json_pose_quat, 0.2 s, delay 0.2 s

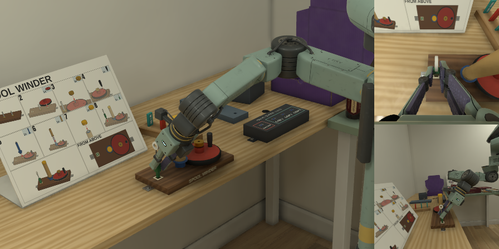R 423 576 65, 52 37 -77, 59 -81 1, 13. Base. Camera -1009 684 796, 91 -12 -40, -15 -99 -5
{"arm": {"position": [0.423, 0.576, 0.065], "rotation": [0.102, -0.895, -0.292, -0.323], "gripper": 0.013}, "base": [0.000, 0.000, 0.000]}

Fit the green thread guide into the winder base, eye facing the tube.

{"arm": {"position": [0.423, 0.577, 0.059], "rotation": [0.103, -0.894, -0.292, -0.325], "gripper": 0.007}}
